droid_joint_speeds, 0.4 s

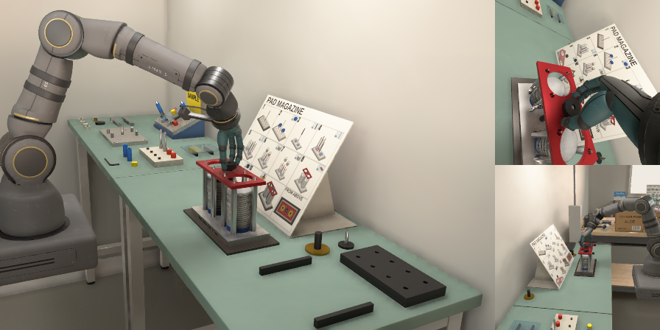R joints -4 15 -35 100 49 61 -91, 483 -95 1012, 0 -1 -100, 77 64 -1, 42, tips 13 12 105, 20 66 105, 5 66 105. Torso joints 525. Base. Camera 8 -1090 1340, 44 85 -29, 89 -46 3

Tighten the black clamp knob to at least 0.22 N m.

[0.32, 0.76, 0.25, -1.14, -0.26, 1.30, -1.25, 0.48, 0.000, 0.000, 0.000, 0.000, 0.000, 0.000, 0.000, 0.000, 0.000, 0.001, 0.000, 0.000, 0.000]
